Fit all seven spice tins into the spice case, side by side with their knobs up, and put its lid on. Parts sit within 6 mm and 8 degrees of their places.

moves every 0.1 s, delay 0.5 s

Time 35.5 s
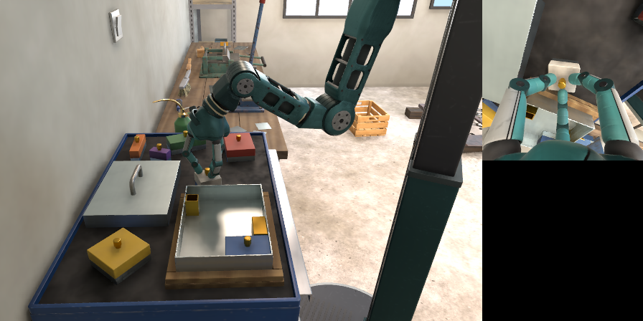C529 R482615445494600497600506499025t500479653i518510652m482510652e561586465

Rt500505500i496498500m505497500
Rt500505500i496498500m505497500
Rt500505500i496498500m505497500
Rt500503499i497498499m503498498
Rt500506496i493496495m508495494
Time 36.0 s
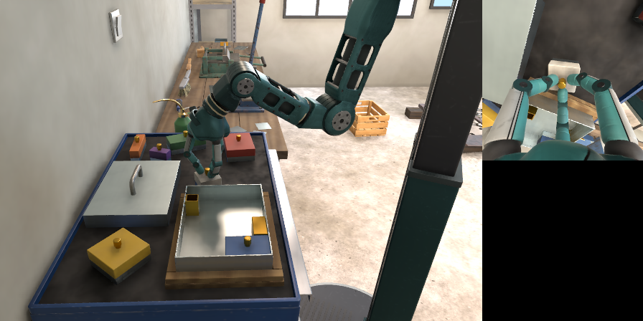C529 R482615445494600497600506499017t500484653i515508652m485508653e561586465

Rt500510494i488493492m512493492
Rm513493492
R500495500m512493493
R501487500
R503475493500501500500
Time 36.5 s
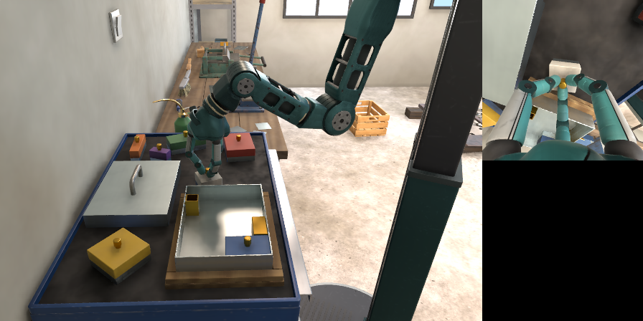C529 R482615445494600497600506499010t500487654i512507653m489507654e561586465

R506461482500504500500
R510457469500506500500
R515462456500508499500
R518475448500510498500
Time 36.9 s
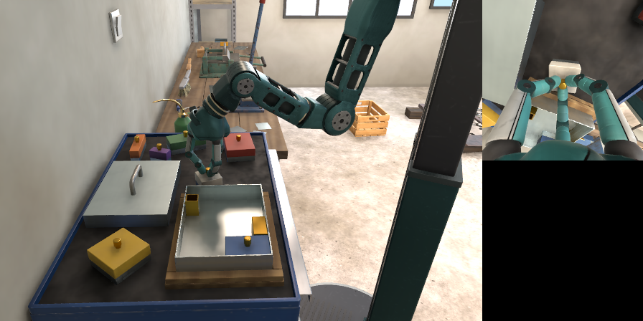C529 R483614445494600497600506499009t500488652i512507652m489506652e560586465

R519488445500511499500
R520497446501511499500
R520500446500511499500
R518504449500510499500
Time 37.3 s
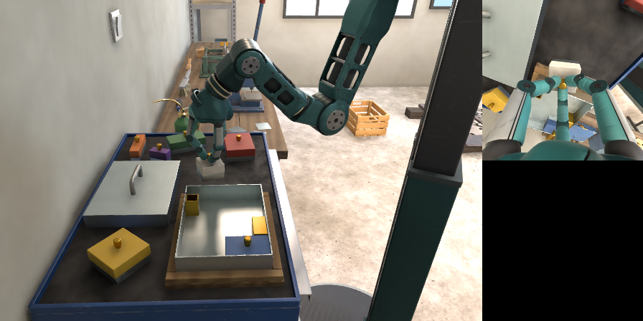C529 R485600437493600497600507494009t500488652i512507652m489506652e554584459

R517510453500509499500
R513513463500507499500
R508511478499504500500
R504507490499502500500
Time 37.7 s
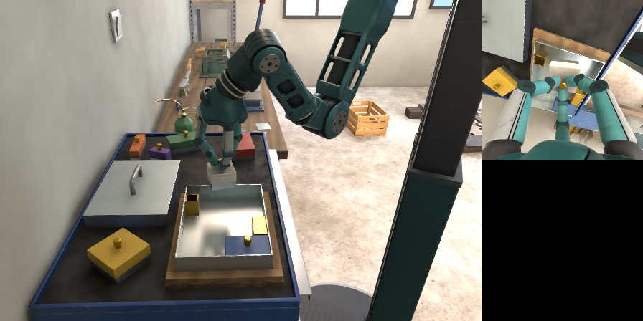C529 R493593414494600498597505478009t500488652i512507652m489506652e551579445

hold
hold
R500500501
hold
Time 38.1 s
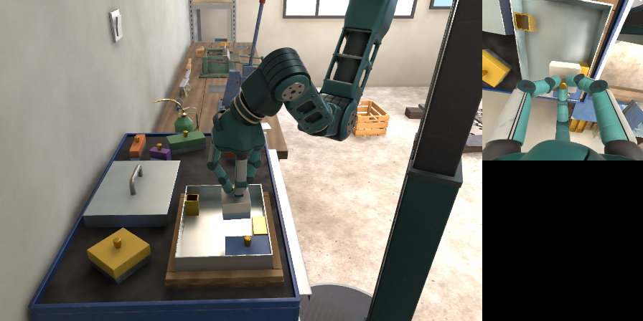C529 R501597394495600500594505465009t500488652i512507652m489506652e553575433

hold
R499500500499501501500
R498501500499501502500
R498502501
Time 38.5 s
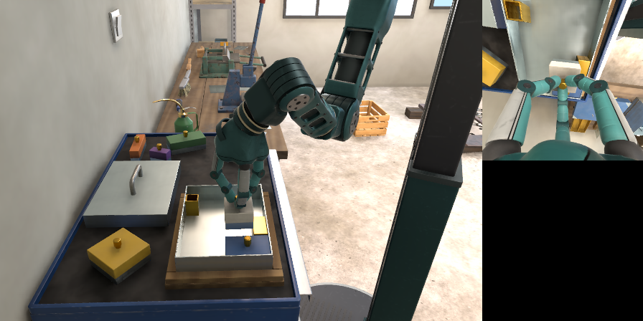C529 R502599392495600499593504463009t500488652i512507652m489506652e553575432

R500503500
R500505500500501500500
R500507500
R500510500
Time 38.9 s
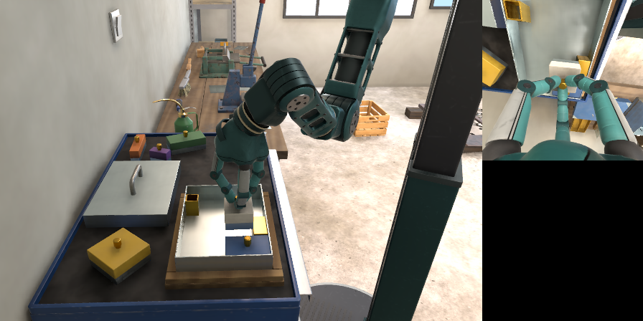C529 R501599391494600499593505463009t500488652i512507652m489506652e554575433

R500514500
R501516500
R502516499
R502513499
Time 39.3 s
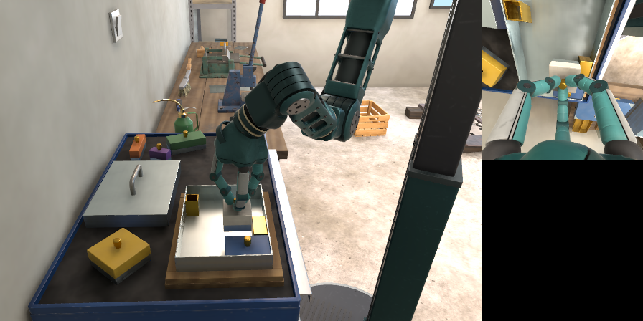C529 R501600391493600498592506462009t500488652i512507652m489506652e554576433

R501510499
R501507499
R501504500
hold
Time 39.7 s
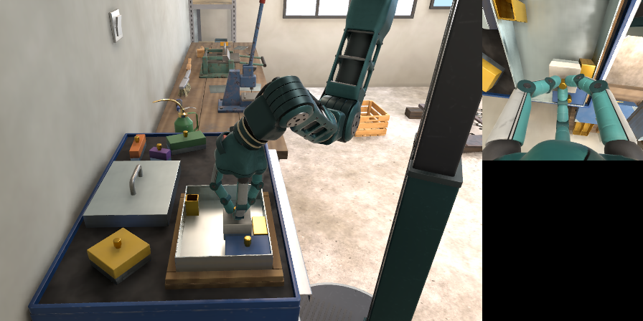C529 R501606391493600499592506462009t500488652i512507652m489506652e555577435

hold
Rt500507496i492495495m509495495
Rt500502499i497498499m503498499
Rt500499500i501500500m499500500
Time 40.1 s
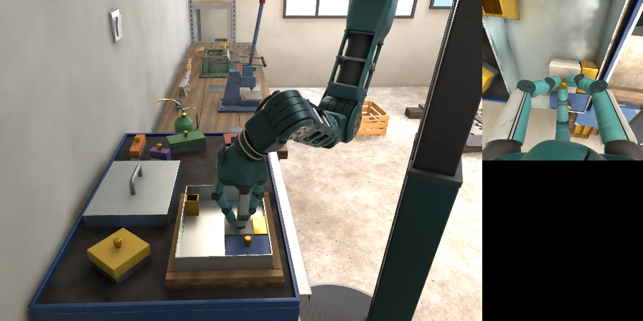C529 R502611391493600498592506462009t500488652i512507652m489506652e556578436

Rt500499500m499501500
Rt500498500i501501500m498501500
Rt500498500i502501500
Rt500494500i505503500m495503500
Ri505503500
Ri503502500
Rm498501500
R500498500
R500492502
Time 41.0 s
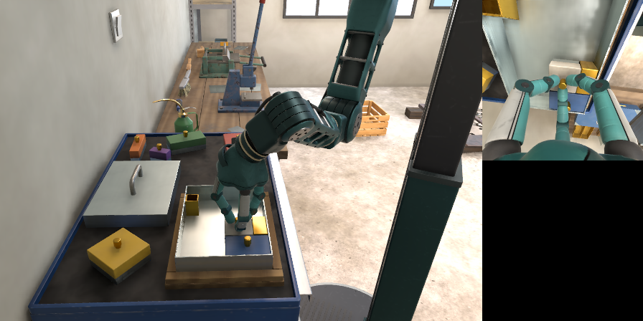C529 R502611391493600498592506462014t500485652i514508652m487507653e556578436

R500484507
R500478521500501500500
R500477536500502499500
R500485550501502499500
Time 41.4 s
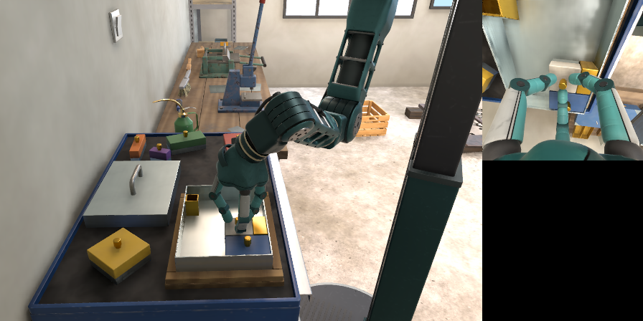C529 R502611391493600498592506462024t500480652i518510652m483510653e556578436

R499495559501503499500
R499499562501503498500
R500500562501503498500
R500501562501503499500
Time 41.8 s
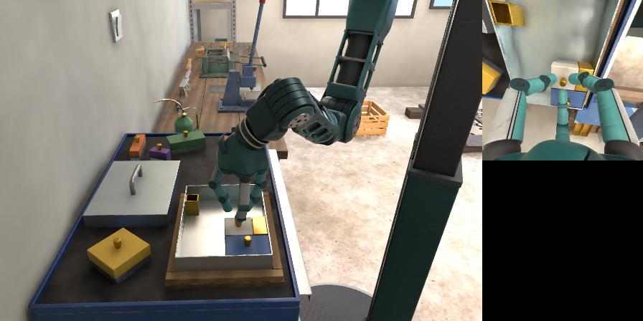C529 R502605395493600498592506461024t500480652i518510652m482510653e556578438

R500500561501503499500
R500500562501503499500
R500500562501504499500
R500500561501504498500
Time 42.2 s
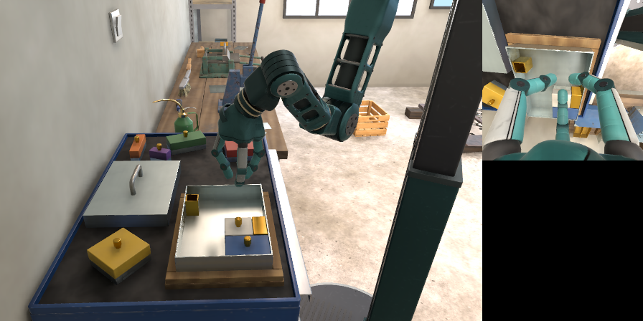C529 R501601419495600499590504458024t500480652i518510652m482510653e558583450

R500500561501503499500
R500501562501503499500
R500502560501503499500
R499505553501503499500
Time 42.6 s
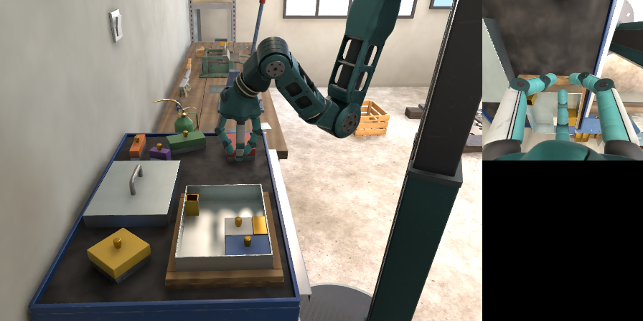C529 R501601446497600499589503454024t500480652i518510652m482510653e564587462

R499510543
R499517526501501500500
R500522511
R500523502
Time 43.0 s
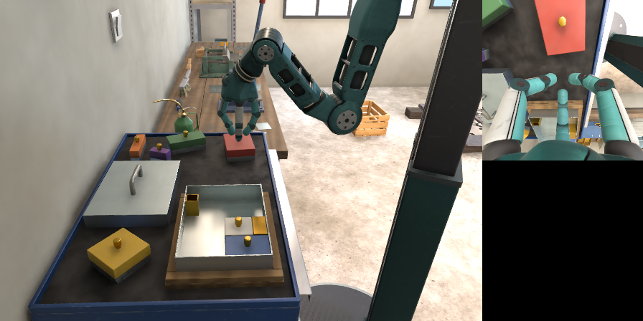C529 R502601473499600499586501449024t500480652i518510652m482510653e567587469

R500520499
R500514499
R500507500
R500503501
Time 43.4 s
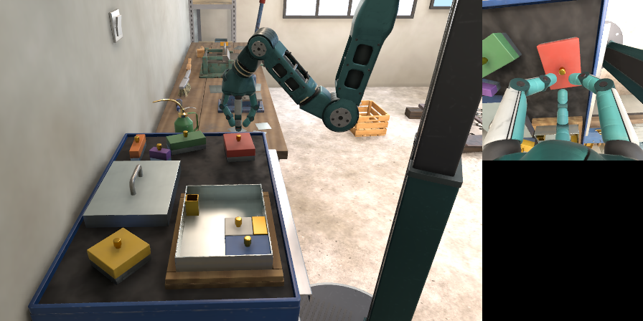C529 R501606492500600499585500447024t500480652i518510652m482510653e568588473

hold
hold
hold
Rt500505500i496498500m505497500
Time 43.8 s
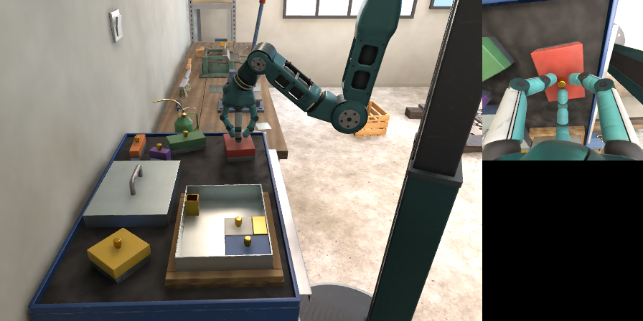C529 R502614492500600500585500447024t500480652i518510652m482510653e573588472

hold
Rt500505500m505497500
Rt500505500i496498500m505497500
Rt500505500i496498500m505497500
Rt500500499i496498500m501500499
